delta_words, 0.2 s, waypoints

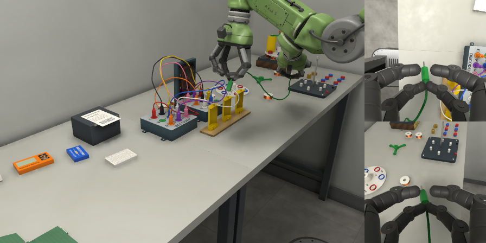R 403 388 1229, 27 63 73, 92 6 -39, 12, tips 18 -14 131, 18 14 130, -18 6 145, -18 -6 143. L 133 313 937, -12 98 -14, -77 0 63, 12, tips 18 14 131, 18 -14 130, -18 -5 143, -18 8 145. Base. Camera 560, 0 43 90, 100 0 0

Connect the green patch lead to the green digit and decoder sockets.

R up 19 away 11 tipnear 6 cw 4 tipleft 5 close 1t500500499i500500500m500486493r500507497 L left 15 down 1 away 14 tipaway 1 ccw 1 tipright 1 open 1t500501499i500500500m500507497r500488494
